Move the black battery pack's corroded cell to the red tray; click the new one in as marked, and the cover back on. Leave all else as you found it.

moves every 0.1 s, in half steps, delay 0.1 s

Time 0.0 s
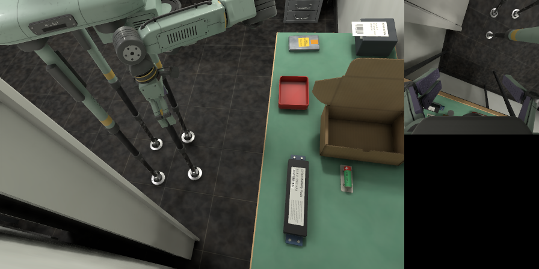C559 R447663371510599493482509598120e520616416

hold
B499498500
B497491500
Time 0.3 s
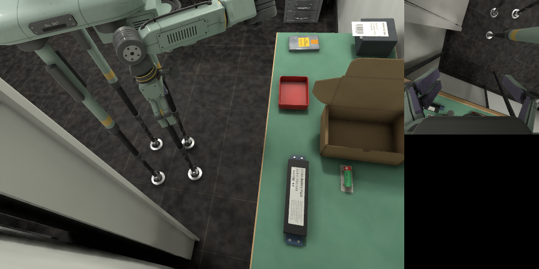C559 R447663371510599493482509598120e520616416

B493483500
B490475500
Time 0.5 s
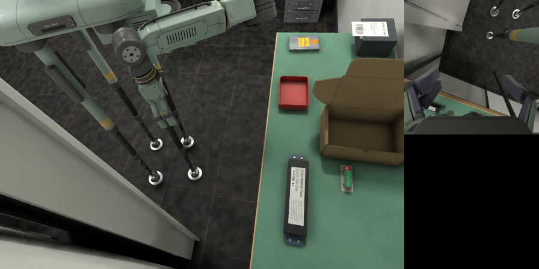C559 R446663369510599493482509598120e520616415

B487468500
B486465500
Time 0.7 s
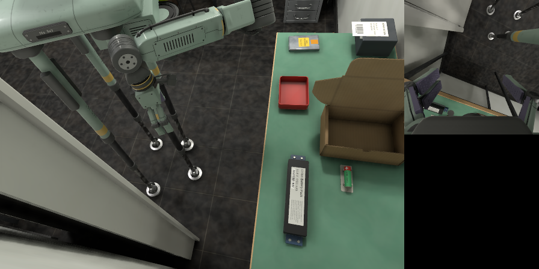C559 R444663363510599493482509598120e518616410

B485463500
B485463500
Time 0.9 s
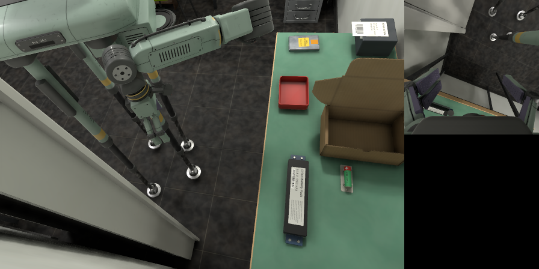C559 R442663353510599493482509598120e515616398

B487466500
B489471500
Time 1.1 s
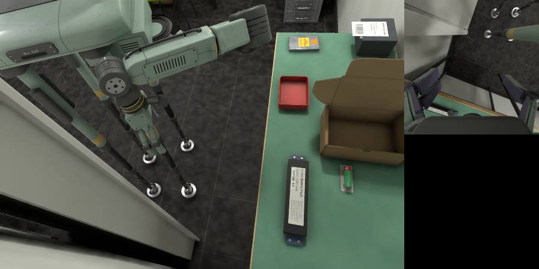C559 R440663346510599493482508598120e514616393

B491477500
B494485500
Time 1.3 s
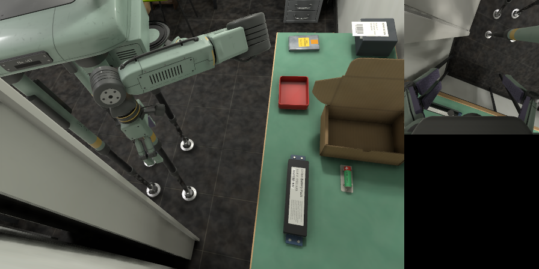C559 R438663340510599493482508598120e512616386

B497492500
hold
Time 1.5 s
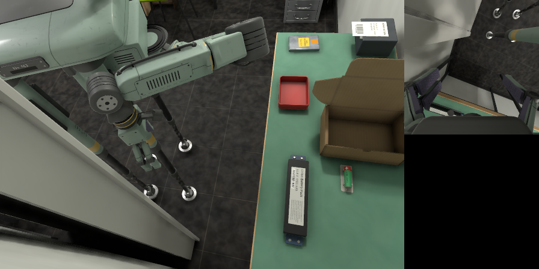C559 R437663337510599493482508598120e511616382

hold
hold
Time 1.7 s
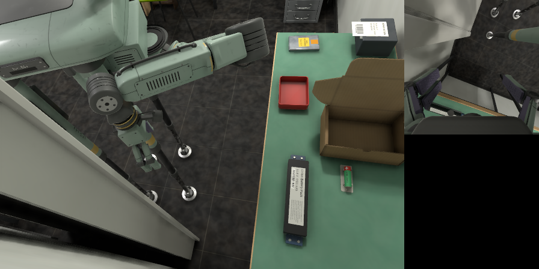C559 R438663337510599493482508598120e511616382

hold
hold
R522500497500498500470
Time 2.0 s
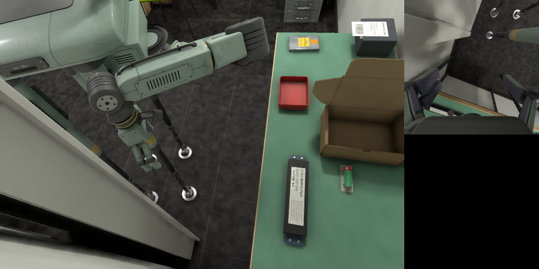C559 R438663337510599493482509598120e511616382

R549498495498496501500
R583500491495490504500
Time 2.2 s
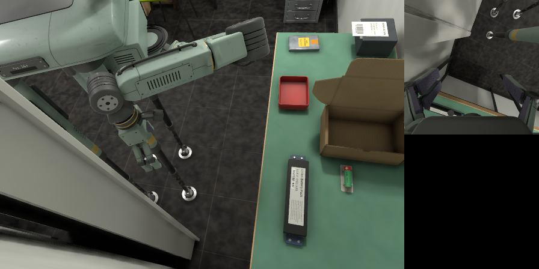C559 R441663337510599493481509598118e513618385

R605502488491482505500
R620504488490472507500e545550595
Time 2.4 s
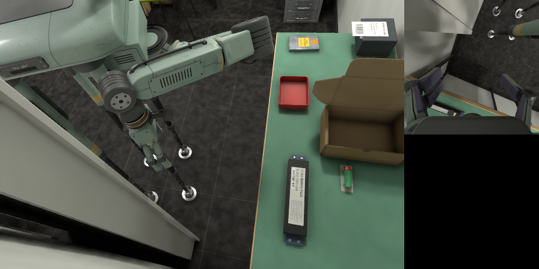C559 R450663335509599491476511597105e519624394

R622504487488466508500e534540602
R624506486485460511500e519520615
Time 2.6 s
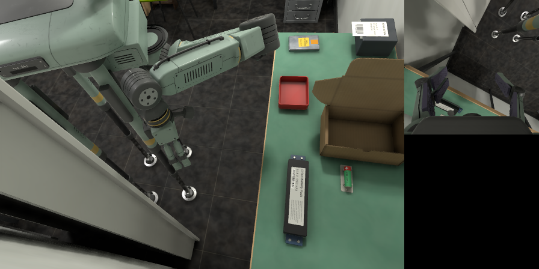C559 R460663334507599489468513594092e521627399

R624510486483456514500e511522610
R621510485482454516500e509538589
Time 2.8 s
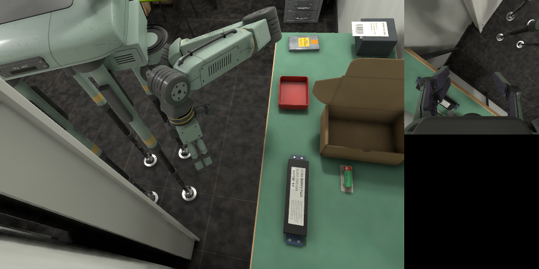C559 R473664333505599484454516588090e523630411

R623514484483452518500e508550573
R625516486483450520500e505552563
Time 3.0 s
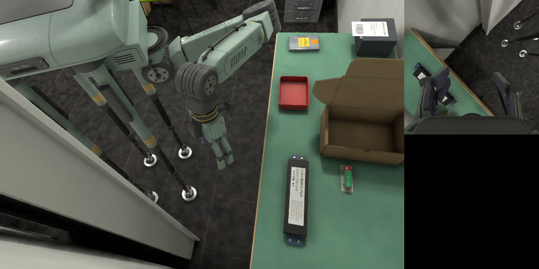C559 R486665331502598479440518578090e524634421

R621518485484452522500e503550549
R621522485484452524500e502552539
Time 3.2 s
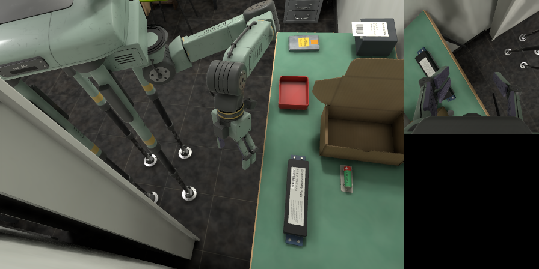C559 R500666330498596473425517564090e525639428

R619524486486454523500e501546529
R617528484488458523500e503554510
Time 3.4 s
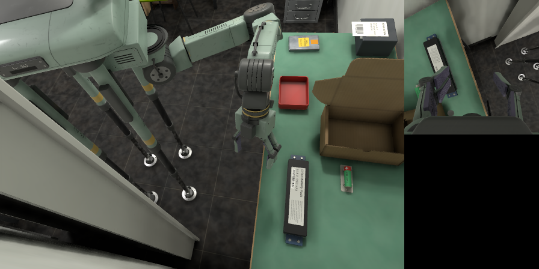C559 R513669329495594467414512549090e525645432

R608532485490464520500
R586532488492476513500
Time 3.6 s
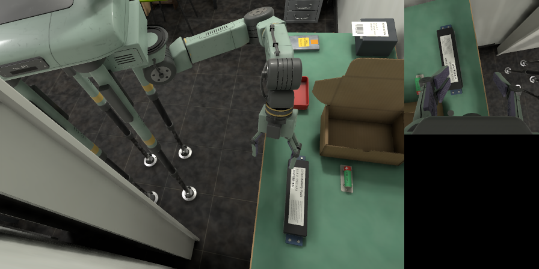C559 R526671327492592462406506534090e526650434

R562524491496486508500
R536516493499492503500
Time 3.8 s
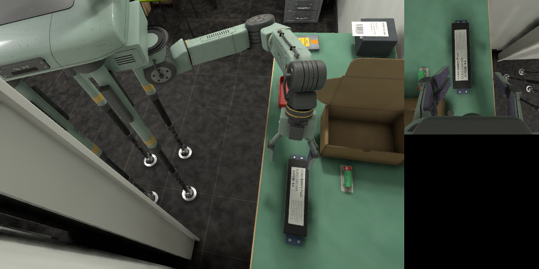C559 R537676326490590458403500524090e526656433

R520512496
R508506498
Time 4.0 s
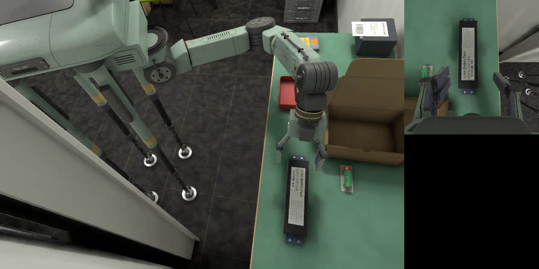C559 R540677325490590458402499522090e526657432

hold
hold
